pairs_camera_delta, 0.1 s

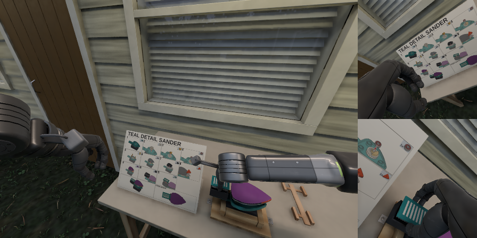R 164 246 547, 2 87 49, 34 -47 82, 42, tips 14 18 124, 23 74 125, 6 75 125, -10 43 56, -22 42 51. L -224 135 372, 0 88 47, -17 46 -87, 19, tips 15 -30 124, 24 -63 125, 7 -64 125, -10 -41 66, -21 -39 60. Base. Camera 616, 0 -89 -46

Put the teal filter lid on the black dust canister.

R: position x=+0 y=+1 z=-1 grip=-15 thumb thumb_x=+1 thumb_y=+21 thumb_z=-5 index index_x=-1 index_y=-10 index_z=-2 middle middle_x=-1 middle_y=-10 middle_z=-2 ring ring_x=+0 ring_y=+0 ring_z=+0 little little_x=+0 little_y=+0 little_z=+0 | L: position x=+0 y=+0 z=+0 grip=+1 thumb thumb_x=+0 thumb_y=+0 thumb_z=+0 index index_x=+0 index_y=-1 index_z=+1 middle middle_x=+0 middle_y=+0 middle_z=+0 ring ring_x=+0 ring_y=+0 ring_z=+0 little little_x=+1 little_y=+0 little_z=+0
